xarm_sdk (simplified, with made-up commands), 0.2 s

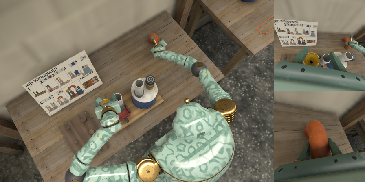R 747 -354 61, 60 -47 -65, -8 -84 54, 55. L 475 215 439, 74 -23 -63, -28 -96 1, 72. Base. Camera 111 283 1495, 27 -19 -94, -57 -82 0
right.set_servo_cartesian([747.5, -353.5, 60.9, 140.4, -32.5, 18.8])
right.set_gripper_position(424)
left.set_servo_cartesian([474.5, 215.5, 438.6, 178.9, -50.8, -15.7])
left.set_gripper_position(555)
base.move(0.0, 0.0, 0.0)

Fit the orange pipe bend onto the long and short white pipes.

right.set_servo_cartesian([747.3, -354.4, 57.5, 140.5, -32.5, 18.7])
right.set_gripper_position(301)
left.set_servo_cartesian([483.9, 274.1, 445.7, 179.2, -50.2, -4.8])
base.move(0.0, -0.1, 0.0)
